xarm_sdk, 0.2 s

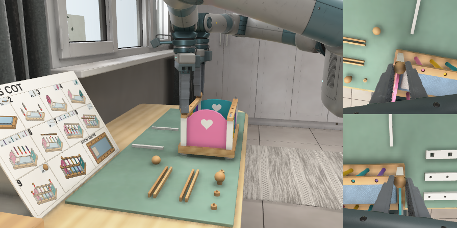R 541 -189 160, 0 0 -100, -16 -99 0, 26. L 540 82 160, 0 0 -100, 32 -95 0, 25. Base. Camera 343 985 374, 25 -94 -24, -97 -25 0
right.set_servo_cartesian([540.8, -189.2, 160.0, -179.8, 0.1, -9.3])
right.set_gripper_position(170)
left.set_servo_cartesian([540.1, 81.6, 159.9, -179.8, 0.0, 18.9])
left.set_gripper_position(168)
base.move(0.0, 0.0, 0.0)

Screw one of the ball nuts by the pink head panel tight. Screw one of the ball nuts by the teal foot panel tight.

right.set_servo_cartesian([541.0, -189.3, 160.0, -179.8, 0.1, -8.5])
right.set_gripper_position(0)
left.set_servo_cartesian([540.0, 81.8, 159.7, -179.9, 0.1, 19.8])
left.set_gripper_position(1)
base.move(0.0, 0.1, 0.0)
